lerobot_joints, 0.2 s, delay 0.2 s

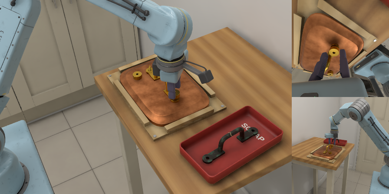R joints -31 41 -66 101 19 78 157, 541 -103 64, -1 -1 -100, -73 -68 1, 33. Torso joints 374. Camera 198 -744 709, 29 69 -67, 89 -45 -8
{"j1.pos": -30.7, "j2.pos": 41.4, "j3.pos": -66.2, "j4.pos": 100.8, "j5.pos": 18.6, "j6.pos": 78.2, "j7.pos": 156.9, "grip.pos": 46, "t1.pos": 373.9}

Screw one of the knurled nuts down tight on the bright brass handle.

{"j1.pos": -27.9, "j2.pos": 38.0, "j3.pos": -61.0, "j4.pos": 99.1, "j5.pos": 14.2, "j6.pos": 76.6, "j7.pos": 143.7, "grip.pos": 46, "t1.pos": 373.9}
